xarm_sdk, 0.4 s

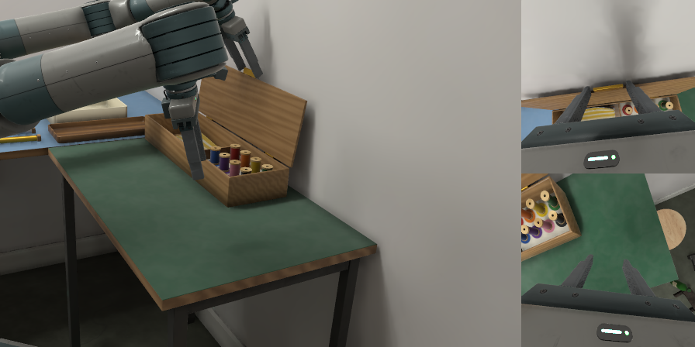R 512 -243 924, 26 0 -97, -49 -86 -13, 71. L 846 118 1042, 53 -1 -85, -1 -100 0, 84. Base. Camera -29 -1290 1382, 52 77 -37, 84 -53 8
right.set_servo_cartesian([511.7, -243.4, 924.2, -172.4, -13.1, -31.3])
right.set_gripper_position(471)
left.set_servo_cartesian([846.2, 117.5, 1041.7, 179.9, -32.1, -0.3])
left.set_gripper_position(559)
base.move(0.0, 0.0, 0.0)

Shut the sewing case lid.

right.set_servo_cartesian([512.0, -243.5, 924.3, -172.4, -13.1, -31.3])
left.set_servo_cartesian([847.1, 117.6, 1040.4, 179.8, -32.1, -0.4])
left.set_gripper_position(525)
